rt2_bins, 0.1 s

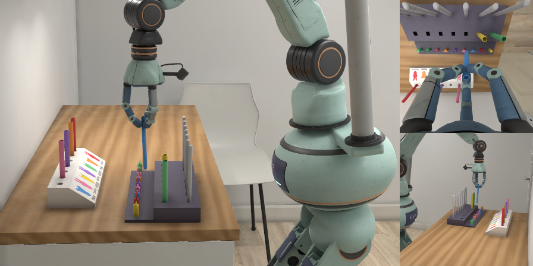R 430 196 203, 1 0 -100, 51 86 0, 5, tips 0 -11 146, 10 4 146, -9 6 146. Base. Camera 429 1638 558, -9 -96 -26, -100 9 2

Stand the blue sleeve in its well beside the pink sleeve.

0 147 128 130 128 128 128 255 128 128 128 128 128 128 128 128 128 128 128 128
